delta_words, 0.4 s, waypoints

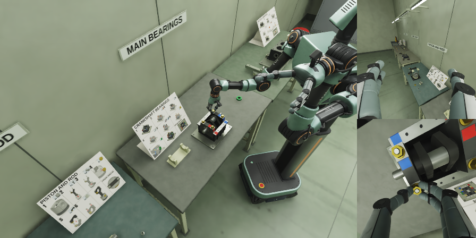R 180 1145 1030, 0 100 0, -89 0 -46, 8, tips 0 -14 145, 12 12 146, -12 12 146. L 258 437 455, -90 17 -39, -39 6 92, 126, tips 0 75 145, 12 -74 147, -12 -74 147. Base. Camera 1315, -5 77 64, 100 7 0

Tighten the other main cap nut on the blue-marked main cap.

R left 2 near 1 cw 54 close 8t500514493i500490496m500492497 L left 1 near 1
